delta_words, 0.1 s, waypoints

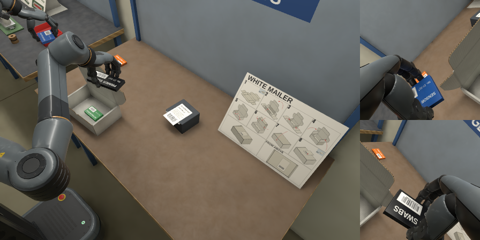R -275 600 681, 0 100 0, 45 0 89, 50, tips 16 10 123, 26 76 125, 6 77 125, -15 78 122. L -580 606 958, 0 100 0, -84 1 -54, 53, tips 17 -11 123, 27 -81 125, 6 -81 124, -16 -81 121. Base. Camera 1811, 0 78 63, 100 0 0

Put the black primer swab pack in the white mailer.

R left 1 up 1 near 1 tipaway 0 close 15t501511499i500494499m500497499r500499500 L right 9 down 39 near 41 tipaway 0 close 14t501489499i500505499m500504499r500502500 B500500500
